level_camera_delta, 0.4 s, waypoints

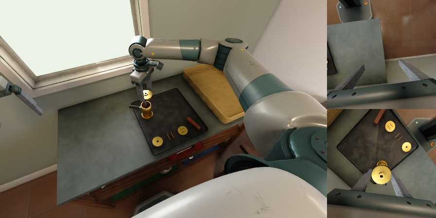R -93 536 520, 0 100 0, -43 0 -90, 68. L -556 441 303, 0 100 0, -90 0 -43, 128. Base. Head -26 52. Camera 729, 0 79 62, 100 0 0

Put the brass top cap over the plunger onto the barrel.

R491508498501490501490 L501499500500500500500 B500500500
